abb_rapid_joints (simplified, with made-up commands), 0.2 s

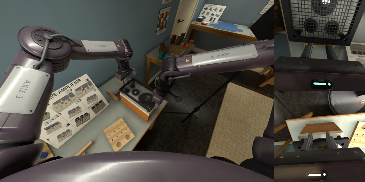R joints 117 31 -126 115 -63 13 120, 420 -136 1005, -2 -2 -100, -77 64 1, 36. L joints 107 5 -130 63 -62 32 20, 604 83 1005, 0 1 -100, -77 64 0, 36. Torso joints 805. Base. Head 0 52. Camera 133 -1 1509, 61 0 -79, 0 -100 0
T_ROB_R: MoveAbsJ [117.3,31.2,-125.6,115.2,-63.0,13.2,119.6], v10, fine, tool0;
T_ROB_R: g_MoveTo 35.9;
T_ROB_L: MoveAbsJ [107.3,5.0,-130.0,63.1,-62.4,31.6,20.1], v10, fine, tool0;
T_ROB_L: g_MoveTo 36.2;
Set_torso [804.8];
Set_base [0.0,0.0,0.0];
Set_head [0.0,51.9];

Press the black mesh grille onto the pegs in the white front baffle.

T_ROB_R: MoveAbsJ [116.8,31.1,-125.4,115.1,-62.1,12.4,119.8], v30, fine, tool0;
T_ROB_R: g_MoveTo 35.5;
T_ROB_L: MoveAbsJ [106.0,5.7,-127.5,63.1,-63.9,30.1,19.3], v50, fine, tool0;
T_ROB_L: g_MoveTo 36.1;
Set_torso [803.8];
Set_head [-0.2,51.8];
